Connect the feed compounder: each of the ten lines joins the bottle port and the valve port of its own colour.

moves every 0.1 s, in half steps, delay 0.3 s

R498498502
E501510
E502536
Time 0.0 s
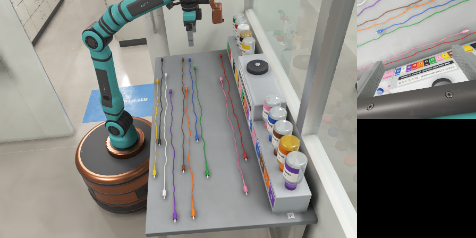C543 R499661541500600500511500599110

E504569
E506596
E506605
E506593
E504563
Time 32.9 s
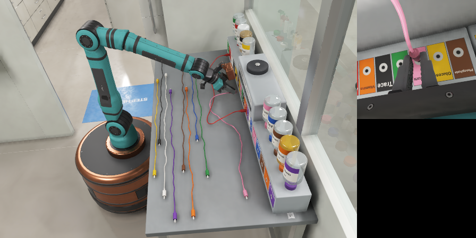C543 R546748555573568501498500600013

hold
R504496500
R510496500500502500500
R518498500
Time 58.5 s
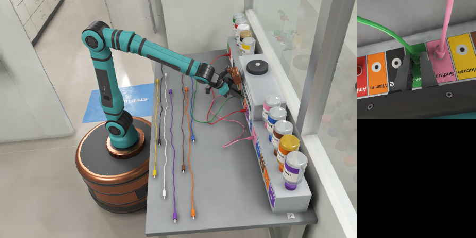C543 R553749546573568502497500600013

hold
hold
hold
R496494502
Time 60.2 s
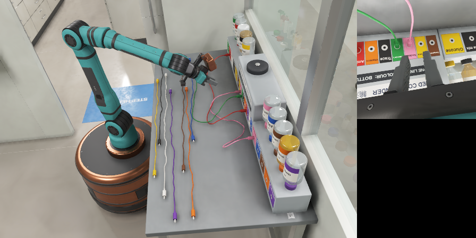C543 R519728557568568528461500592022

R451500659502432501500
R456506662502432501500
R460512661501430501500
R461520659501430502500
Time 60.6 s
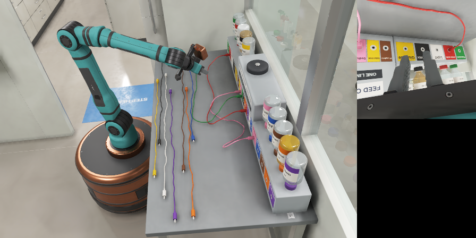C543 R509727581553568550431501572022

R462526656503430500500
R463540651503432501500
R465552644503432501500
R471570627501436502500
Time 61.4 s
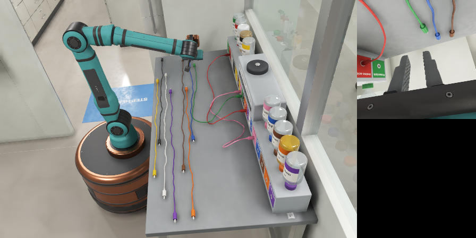C543 R499738625509569572401500512022

hold
hold
hold
hold
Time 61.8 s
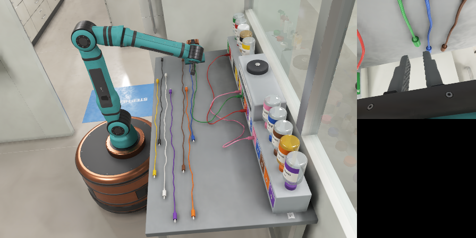C543 R497749633496568573400500494022

hold
R497504508
R497508516
R496518530
R495526540500498500500
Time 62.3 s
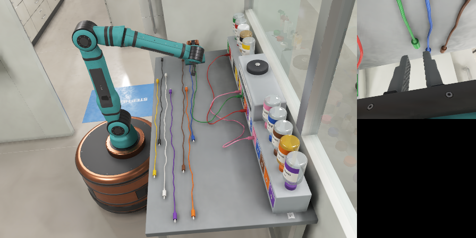C543 R497750633495568573400500493022

R497534546
R497538544
R495536534
R496530522
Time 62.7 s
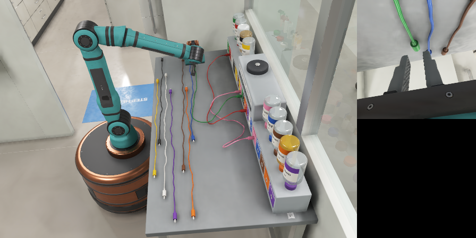C543 R497753638495568573400500493022

R497520512
hold
hold
R498498500
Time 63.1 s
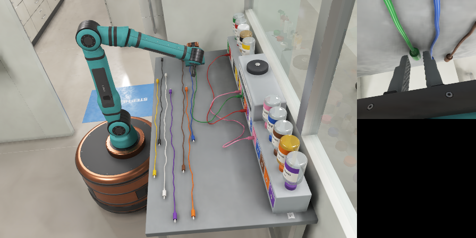C543 R497759643494568573400500492022

R498498500500500500478
hold
hold
hold
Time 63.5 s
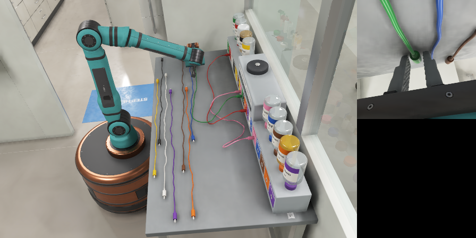C543 R497760644494568573400500492022

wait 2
R498482500500502500500
R500462500500504500500
R506430504500514500500
R515408509500526500500
R527406517500542498500
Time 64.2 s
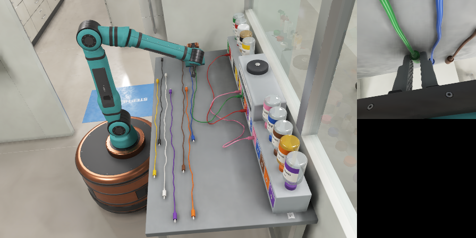C543 R497759644495568573400500493013

R540418525500556498500
R549442530500564498500
R558460533502568498500
R562472534502570498500
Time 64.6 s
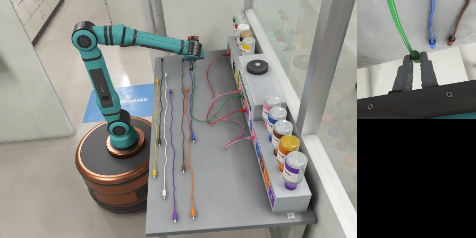C543 R500746645505569573400500508013

R563480535501570497500
R562486535499570498500
R562490535499570498500
R559494535502566499500
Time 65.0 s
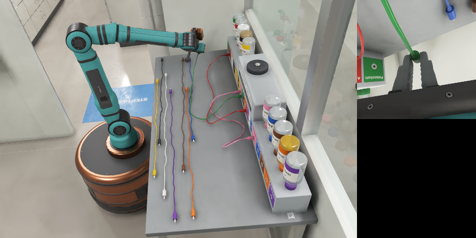C543 R509740650531569566410500543013

R556494534502562499500
R552496530503556497500
R549498529500552497500
R547498527500550497500
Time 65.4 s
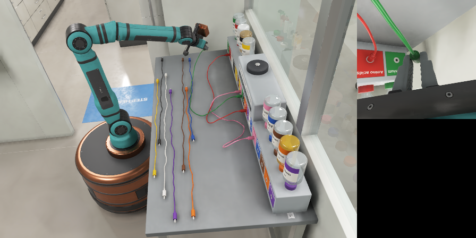C543 R518739655550569552429500570013

R547500527501550498500
R547502526501550498500
R551508523501552498500
R555524519501552498500
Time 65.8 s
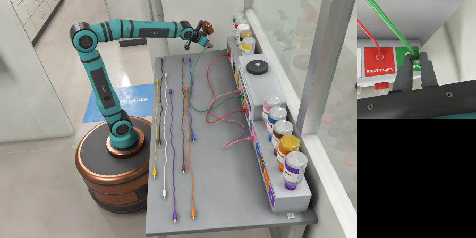C543 R527739660565569532455500589013

R561540514501550496500
R556548506500540498500
R546544503500526498500
R528530501500514498500
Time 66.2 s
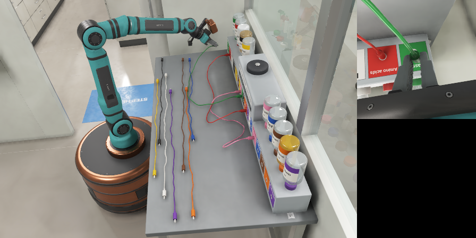C543 R535742664571569513482500598013

hold
R504504498
hold
hold
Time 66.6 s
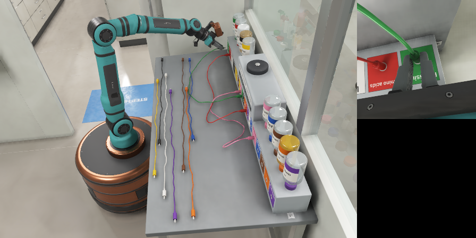C543 R542749665573568503496500600013

hold
hold
hold
R498496496
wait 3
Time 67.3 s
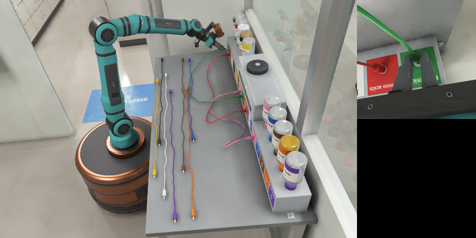C543 R543749665573568502497500600013

hold
R504496498
R510496498
R518496499
R522498499
R524496499
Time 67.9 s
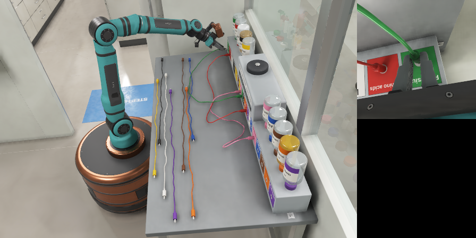C543 R543749665573568502497500600013

R524496499
R524494499
R522496499
hold
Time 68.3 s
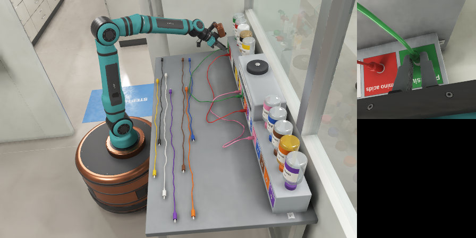C543 R547749665573568503496500600013

hold
hold
R502496498
R496496498
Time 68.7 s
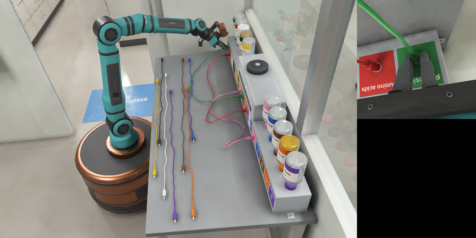C543 R549749665572569502497500600013

hold
R494496498
hold
hold
R496496498500500500510
